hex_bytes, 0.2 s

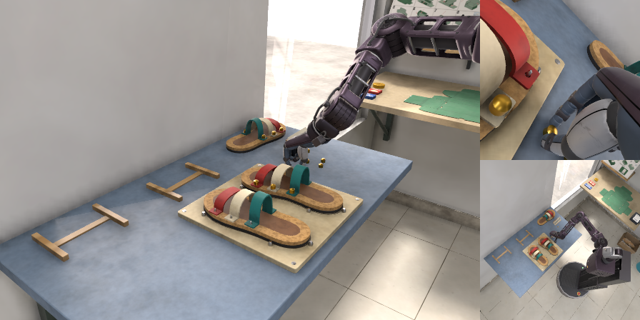R 150 500 971, -2 100 1, -79 -2 61, 3, tips 13 28 105, 14 49 106, 6 37 59, -8 34 53, -18 33 48. Base. Camera 513, 1 44 90, 100 -2 0

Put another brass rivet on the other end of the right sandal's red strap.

877830757800800800FFF800800800800800800800800800800800800800800800800800800
